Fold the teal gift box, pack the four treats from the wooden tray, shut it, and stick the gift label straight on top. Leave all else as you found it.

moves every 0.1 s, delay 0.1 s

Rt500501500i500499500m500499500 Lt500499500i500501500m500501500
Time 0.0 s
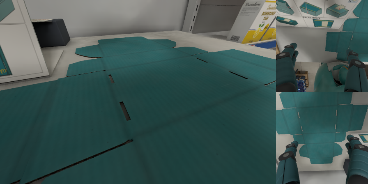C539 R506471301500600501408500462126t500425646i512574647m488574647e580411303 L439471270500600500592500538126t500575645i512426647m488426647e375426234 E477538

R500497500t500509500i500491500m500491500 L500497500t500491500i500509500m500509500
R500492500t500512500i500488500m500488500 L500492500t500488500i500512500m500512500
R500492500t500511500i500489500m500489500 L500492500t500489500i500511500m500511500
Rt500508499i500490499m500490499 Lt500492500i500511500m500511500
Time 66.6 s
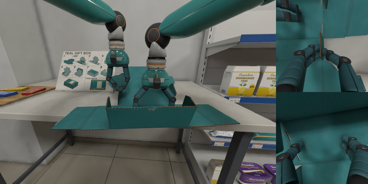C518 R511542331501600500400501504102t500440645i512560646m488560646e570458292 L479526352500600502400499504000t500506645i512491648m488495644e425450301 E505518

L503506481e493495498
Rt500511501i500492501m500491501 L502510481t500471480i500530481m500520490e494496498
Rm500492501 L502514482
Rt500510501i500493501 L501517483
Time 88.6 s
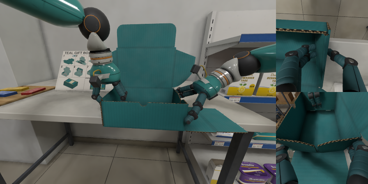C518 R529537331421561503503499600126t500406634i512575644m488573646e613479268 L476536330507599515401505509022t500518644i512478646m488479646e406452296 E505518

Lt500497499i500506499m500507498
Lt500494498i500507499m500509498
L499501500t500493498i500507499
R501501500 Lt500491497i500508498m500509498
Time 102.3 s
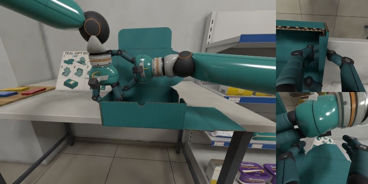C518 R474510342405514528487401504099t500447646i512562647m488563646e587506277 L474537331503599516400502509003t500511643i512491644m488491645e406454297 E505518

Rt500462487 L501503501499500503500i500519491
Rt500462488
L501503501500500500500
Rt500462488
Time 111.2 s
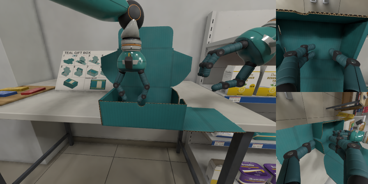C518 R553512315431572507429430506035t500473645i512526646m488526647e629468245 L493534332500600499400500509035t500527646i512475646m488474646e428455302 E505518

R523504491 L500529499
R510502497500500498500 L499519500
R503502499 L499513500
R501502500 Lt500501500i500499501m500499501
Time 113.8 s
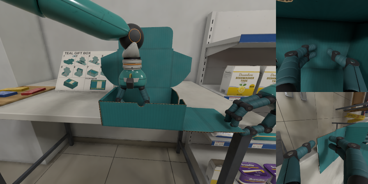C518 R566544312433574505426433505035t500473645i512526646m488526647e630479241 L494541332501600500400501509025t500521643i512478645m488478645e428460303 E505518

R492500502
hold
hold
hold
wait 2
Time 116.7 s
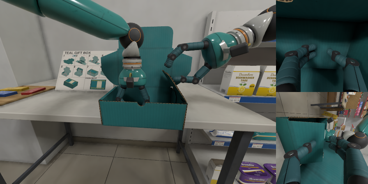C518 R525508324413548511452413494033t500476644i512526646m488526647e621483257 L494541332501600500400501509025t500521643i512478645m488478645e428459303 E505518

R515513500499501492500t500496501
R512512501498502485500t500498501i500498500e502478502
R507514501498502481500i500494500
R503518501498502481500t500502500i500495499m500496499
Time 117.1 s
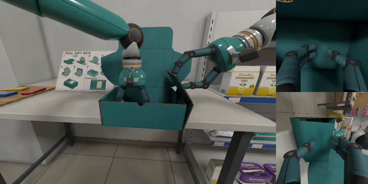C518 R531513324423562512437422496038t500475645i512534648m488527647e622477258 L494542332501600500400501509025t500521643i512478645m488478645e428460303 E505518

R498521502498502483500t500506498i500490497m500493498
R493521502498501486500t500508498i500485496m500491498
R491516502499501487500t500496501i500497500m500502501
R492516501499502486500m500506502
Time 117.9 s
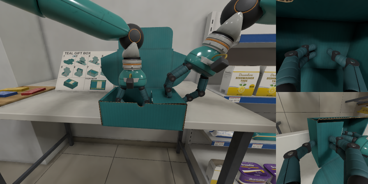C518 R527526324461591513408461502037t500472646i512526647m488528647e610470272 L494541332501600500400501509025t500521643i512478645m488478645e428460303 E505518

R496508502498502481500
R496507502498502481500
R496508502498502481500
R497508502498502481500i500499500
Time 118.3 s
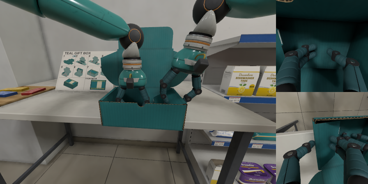C518 R526529325488599511401488506037t500473645i512528647m488526647e598465281 L494541332501600500400501509025t500521643i512478645m488478645e428460303 E505518

R497508502498502480500
R498507501499502481500
R499505501499501489500i500498499
hold
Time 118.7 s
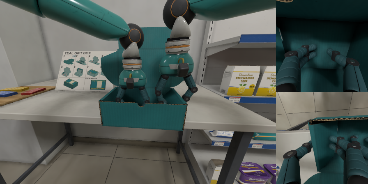C518 R526530325513599510401512509037t500472645i512528647m488526647e586463287 L494541332501600500400501509025t500521643i512478645m488478645e429460303 E505518

R500502501500500499500i500497499
R500502501t500501500i500497500
hold
R501502501t500500501i500499500m500495499
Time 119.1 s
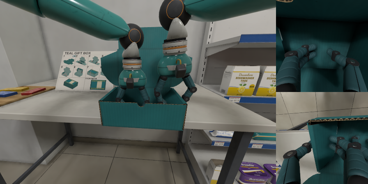C518 R526531325513599510401513509037t500472645i512527647m488526647e586463287 L494541332501600500400501509025t500521643i512478645m488478645e428460303 E505518

R502504501t500499500i500501500m500494500
R504506500501500499500
R505507500501500498500t500507498i500496499m500496499
R504507500
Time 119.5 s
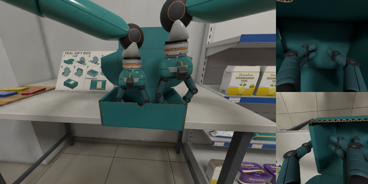C518 R527532325515598511401514509035t500473645i512527646m488523647e586463287 L494541332501600500400501509025t500521643i512478645m488478645e428460303 E505518

R504508501i500495499m500497498
R504508501t500504500i500496500m500496499
R504508501500500501500t500502500
R503507501500500503500t500502500m500497500
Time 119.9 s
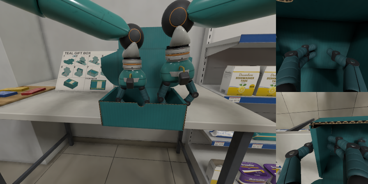C518 R528535324514598511401513509025t500480644i512523646m488521645e588465287 L494541332501600500400501509025t500521643i512478645m488478645e428460303 E505518

R504507501500500503500i500497500
R505509501500500503500
R505508501501499505500t500501500
R505507501502499508500m500496500
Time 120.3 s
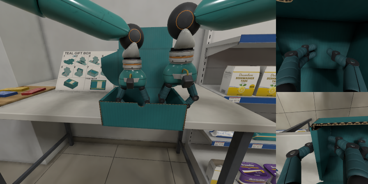C518 R529536325507599513400506508024t500481644i512523646m488522646e592466285 L494541332501600500400501509025t500521643i512478645m488478645e429460303 E505518

R506505500502499509500t500501500
R506505501502499509500t500502499i500496499m500495499
Rt500503499i500494499m500493499
R504504501500500501500t500503499
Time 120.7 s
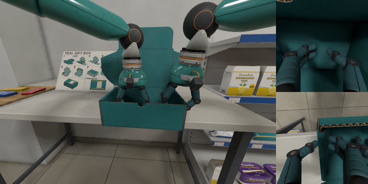C518 R529537324494599516400493506023t500483644i512524646m488522646e599468281 L494541332501600500400501509025t500521643i512478645m488478645e428460303 E505518

R503504501t500503499i500493498m500492498
Rt500503499i500492498m500491498
Rt500504499
R504503501500500501500t500505498i500492498m500490498e504498498
R504502501500500503500t500505498i500491498
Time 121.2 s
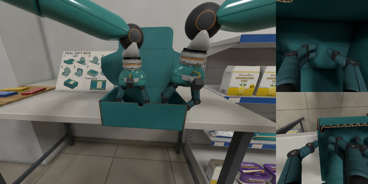C518 R529537324493598517401492506021t500484643i512523646m488522646e600468280 L494541332501600500400501509025t500521643i512478645m488478645e428460303 E505518

R504501501500499504500t500506498i500490498m500489497
R504501501500499505500t500506498m500489497
R504500501500500505500t500507497i500489497m500488496
R503499501500500505500i500488496m500487496
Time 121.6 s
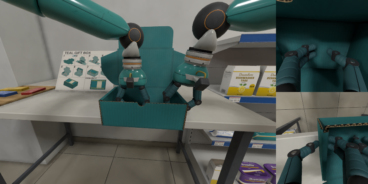C518 R529536324485597517401484505019t500485643i512523646m488521646e603468278 L494541332501600500400501509025t500521643i512478645m488478645e428460303 E505518

R503499501500499505500t500510496i500485495m500484495
R503498501501499504500t500510496m500483495
Rt500511496i500484495
R503498501500500501500i500484495m500482494
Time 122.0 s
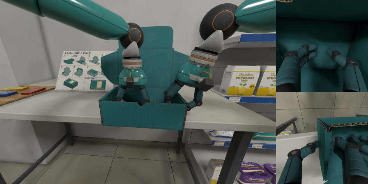C518 R529536324480596517402479503018t500486643i512522646m488521647e605469276 L494541332501600500400501509025t500521643i512478645m488478645e428459303 E505518

Rt500512495i500483494
Rt500513494m500481493
Rt500515493i500481493m500480492
R502498502500500501500t500516493m500480492
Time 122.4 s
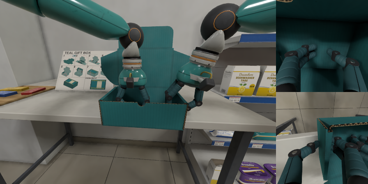C518 R530536324479596517402478503015t500487643i512520646m488518647e606469276 L494541332501600500400501509025t500521643i512478645m488478645e428459303 E505518

R502497501i500482494m500480492
R502496501500500502500t500517492i500482494m500480492
Rt500518491i500483493m500480492
R500495502500500502500t500519491i500484494
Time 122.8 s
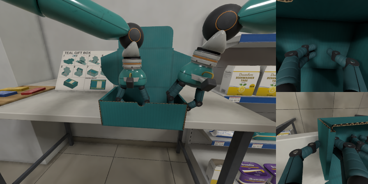C518 R530536324478596517403477504004t500490642i512512644m488511645e607469275 L494541332501600500400501509025t500521643i512478645m488478645e428459303 E505518

R499495502501499503500t500519490m500483493
R500494502t500520489i500486494
R500495501500500502500t500521488i500484493m500481491
R499495501500500502500t500522488m500480491
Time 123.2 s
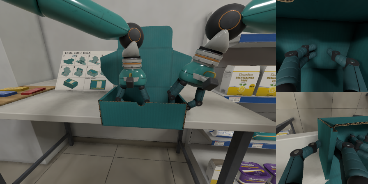C518 R530536324475595517403474503003t500491643i512512645m488511646e608470274 L494541332501600500400501509025t500521644i512479645m488478645e428459303 E505518

Rt500523487i500483492m500479490
R500497501
Rt500525485i500481491m500478488
R500498501500500500500t500524486
R499499501500501497500t500520490i500485494m500481491 L495509500
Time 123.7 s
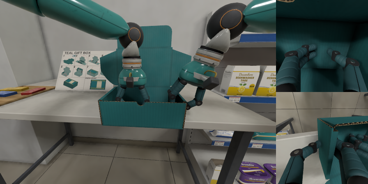C518 R530535324474595517404473503003t500491643i512511645m488511646e608470274 L494541332501600500400501509025t500521644i512479645m488478645e428459303 E505518

R499501500500501494500t500515493i500489495m500485493 L493503501499499502500
R499502499499501491500t500511495i500492497m500488495 L493485501500498501500
R499503498499502490500t500509496i500494498m500490496 L496463501t500503501i500498501m500498501e494477496
R499503498499502492500t500507497i500496499m500492497 L504453502500498492500e485476494
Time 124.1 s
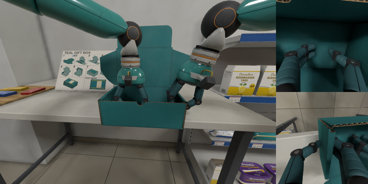C518 R530535324484597517402483504004t500490644i512512646m488511646e603468277 L492536332501600500400501507033t500525645i512475646m488475647e426454302 E505518

R500503499499501495500t500506497i500497499m500493497 L510464502500497483500i500499500e475489493
Rt500505498i500498499m500494498 L506484502500498487500
L502494502
Ri500498499m500495498
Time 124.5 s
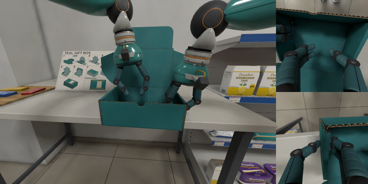C518 R530536324491598517401490506005t500489644i512512646m488511646e601468279 L495523333517599501401517504035t500527646i512474647m488474647e419452300 E505518

Ri500499500
hold
R500500500i500498500 L500500500
R499500500 L501498500500500498500
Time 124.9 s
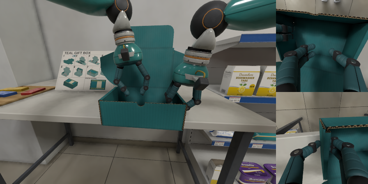C518 R530536324490598517401489506005t500489644i512513646m488512646e601468279 L495523333517599501402517504035t500527646i512474647m488474647e419452300 E505518

R499501501 L502495501500499495500
R499502501 L506492502501497488500
R499502500 L512488503501496477500
L515486504501495471500
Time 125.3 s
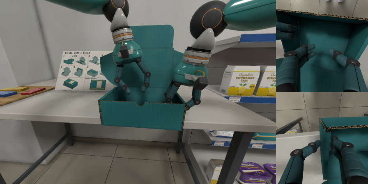C518 R530536324490598516401489506005t500489644i512513646m488512646e601468279 L498520334530595502405530502035t500527646i512474647m488474647e412454299 E505518

L515486505501495469500
L516486505501495469500e471524489
L517486505501495469500e476527489
L526488506501495472500e490529495
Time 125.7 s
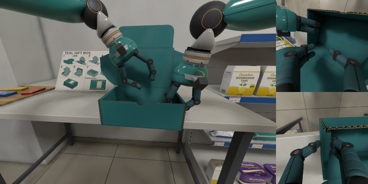C518 R530536324490598517401489506005t500489644i512513646m488511646e601468279 L506513336569572507428569496035t500527646i512474647m488474647e400465294 E505518

L540493507501496477500
L553500506501497486500
L558504505
L547508503e540503514
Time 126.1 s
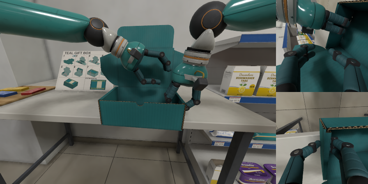C518 R529536324490598516401489506005t500490644i512513646m488512646e601468279 L525510339586550512451587493035t500527646i512474647m488474647e411474299 E505518

L525513502500500499500e523504507
R500501500 L508512501e509505502
Le502503501
hold
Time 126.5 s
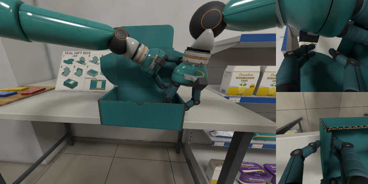C518 R529536324490598516401489506005t500490644i512513646m488512646e601468279 L535514339586549512452587493035t500527646i512474647m488474647e417476300 E505518

L500501500500500501500
hold
hold
L500503500
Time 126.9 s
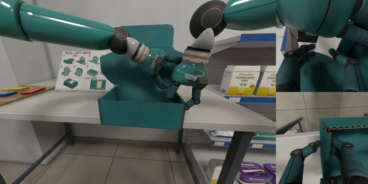C518 R529536324490598516401489506005t500490644i512513646m488512646e601468279 L535514339586549512451587493035t500527646i512474647m488474647e417475301 E505518

L500507500
L499510500
L499510500
L499512500
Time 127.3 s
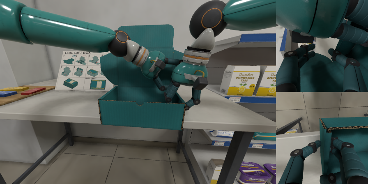C518 R529536324490598516401489506005t500490644i512513646m488512646e601468279 L535516339586549512451587493032t500523645i512474647m488474647e417477300 E505518

L499515500t500506501
L500514500t500510502
L500512500t500514504
Lt500518505
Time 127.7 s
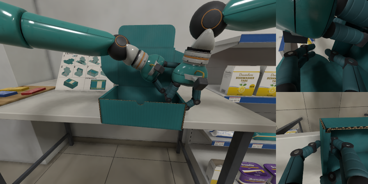C518 R530536324491598517401490506005t500490644i512513646m488512646e601468279 L535518339586549512451587494024t500516642i512474647m488474647e417478300 E505518

Lt500520505
Lt500523505
Lt500525505
Lt500527505
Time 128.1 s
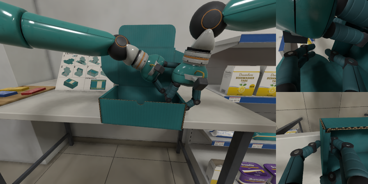C518 R530536324491598516401490506005t500490644i512513647m488512646e601468279 L535518339586549512451587494025t500517642i512474647m488474647e417478301 E505518

Lt500528505
Lt500529504
L499510500t500530504
L499499500t500531504
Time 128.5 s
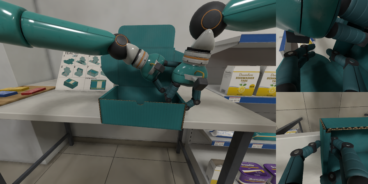C518 R530536324491598517401490506005t500490644i512513647m488512646e601468279 L535517339586549513451587494029t500521643i512474647m488474647e417478301 E505518

L495489500t500530503
L479485498t500525502
Ri500496498 L461485497t500518500e466489489
L449488496500501502500t500503500
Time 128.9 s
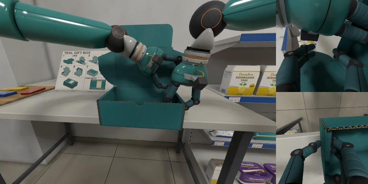C518 R529536324490598516401489506005t500491643i512513647m488513646e601468279 L528512339586550512451587493055t500547648i512474647m488474647e409473298 E505518

L445493496500502507500t500484500
L446498498499503516500t500479499
L452500500498505524500t500482498
L457501501498506527500e502467500
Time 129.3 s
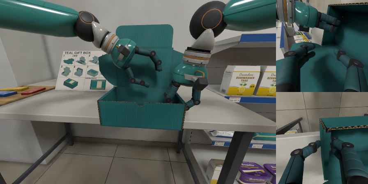C518 R530536324491598516401489506005t500490644i512513646m488513646e601468279 L505509338577563509437577495042t500534647i512474647m488474647e397465292 E505518

L460503502498506528500e506468501
L461502502499506529500
L462504502499506529500
L464504502499506529500
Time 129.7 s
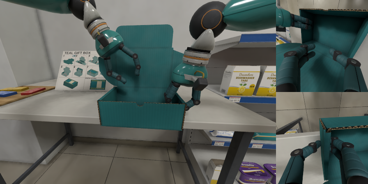C518 R529537324491598516401489506005t500490644i512513646m488513646e601468279 L487511338545589502411545501036t500528646i512474647m488474647e400454293 E505518

L468508502499505528500
L479515502499503526500
L491521501500502523500e529495511
L498514500501501513500
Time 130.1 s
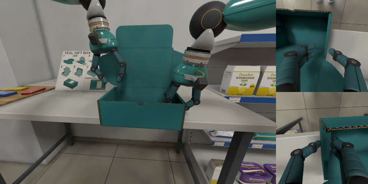C518 R529537324491598516401490506005t500490644i512513646m488513646e601468279 L474516338508600499401508507036t500528646i512474647m488474647e410450297 E505518

hold
L499501500
hold
hold
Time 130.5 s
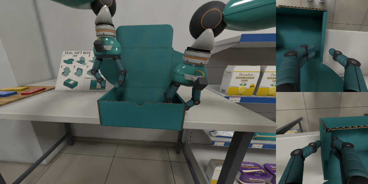C518 R529536324491598516401489506005t500490644i512513646m488513646e601468279 L474519339501600500400500507036t500528646i512474647m488474647e411450298 E505518

L501502500t500499500i500501500m500501500
Rt500511495i500490496m500487495 L500510500t500495500i500505500m500505500
Rt500522488i500482492m500479491 L500519500
Rt500528482i500477488m500474487 L500522500t500495500i500505500m500505500
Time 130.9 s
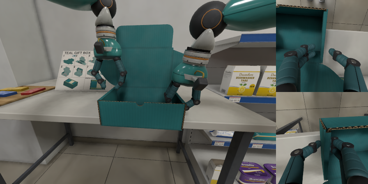C518 R529537324490598516401489506004t500491643i512513646m488512646e601468279 L474522339500600500400500507031t500525646i512476647m488476647e411452298 E505518

L500521500t500495500i500505500m500505500
Ri500477488m500474486 L500521500t500495500i500505500m500505500
L500519499t500495500i500505500m500505500
L500515499t500495500i500505500m500505500
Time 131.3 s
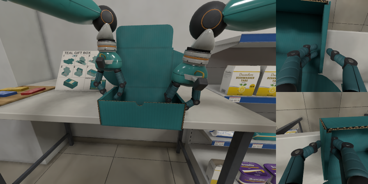C518 R529537324490598516401489506002t500492643i512512646m488512646e601468279 L474531339500600500400500507020t500519645i512482647m488482647e412457299 E505518

L500511500t500495500i500505500m500505500e503502501
L500507500t500495500i500505500m500505500
L500502500500500500500t500495500i500505500m500506500
L500502500t500499500i500505500m500506500
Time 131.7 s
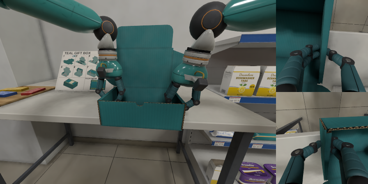C518 R529537324490598516401489506002t500492643i512512646m488512646e601468279 L474535338500600500400500507009t500514646i512488647m488488647e412458299 E505518

Lt500501500i500502500m500501500
L500501500t500487494i500509496m500509495
Lt500474486i500517491m500518490
L500501500t500466479i500524487m500525486
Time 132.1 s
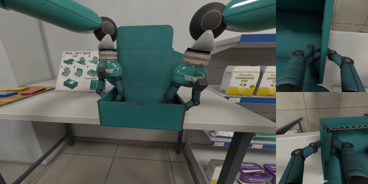C518 R529537324490598516401489506002t500492643i512512646m488512646e601468279 L474535338500600500400500507005t500512645i512491646m488490646e413458299 E505518

Lt500468480
Lt500469480
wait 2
R500499499
hold
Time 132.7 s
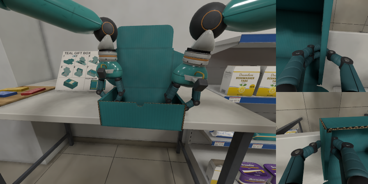C518 R530537324490598516401489506002t500492643i512512646m488512646e601468279 L474536338500600500400500507003t500511645i512491646m488490646e413458299 E505518

hold
hold
R501494501 L502493501
R503488504 L504487504
R507489510 L508489511
